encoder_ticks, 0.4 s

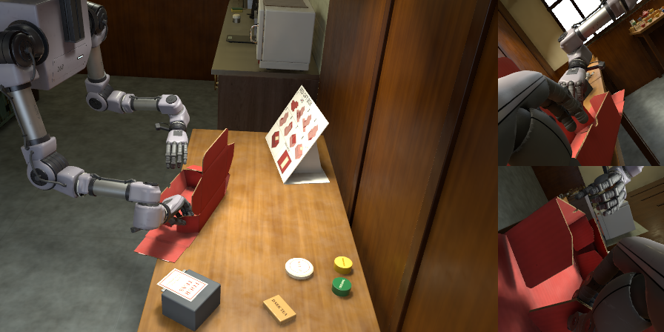R joints 8 5 83 70 -79 -117, 474 -111 838, 43 42 -80, -23 91 35, 0, tips 14 37 123, 21 48 125, 5 52 124, -12 56 121, -28 49 109. L joints -12 16 110 80 -76 -73, 352 137 892, 10 -49 -87, -23 83 -50, 56, tips 15 -11 124, 24 -82 126, 5 -83 125, -14 -83 122, -36 -83 110. Torso joints 560. Base. Camera 878 -1340 1763, -14 86 -49, 98 18 5
2137,2107,2989,2839,1151,718,0,14,37,123,21,48,125,5,52,124,-12,56,121,-28,49,109,1917,2229,3297,2953,1186,1215,56,15,-11,124,24,-82,126,5,-83,125,-14,-83,122,-36,-83,110,560,0,0,2048

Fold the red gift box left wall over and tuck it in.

2094,2112,3034,2841,1184,740,0,20,65,111,20,31,117,5,45,121,-12,52,120,-28,49,109,1915,2229,3298,2953,1187,1215,56,15,-11,124,24,-82,126,5,-83,125,-14,-83,122,-36,-82,110,560,0,0,2048
